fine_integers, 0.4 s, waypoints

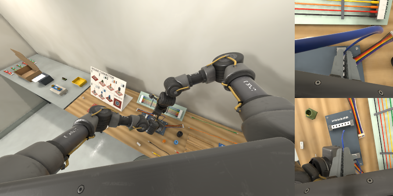R 447 -111 198, 15 23 -96, 83 -56 0, 2. L 428 -168 62, 43 -49 -76, -75 -66 0, 5. Base. Camera 121 -9 830, 59 -8 -80, -14 -99 0
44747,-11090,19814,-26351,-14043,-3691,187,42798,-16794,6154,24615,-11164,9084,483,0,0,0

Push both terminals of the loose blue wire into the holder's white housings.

44868,-11179,19721,-26343,-14032,-3680,0,42794,-16728,4966,24694,-11247,8935,0,-9,0,-4
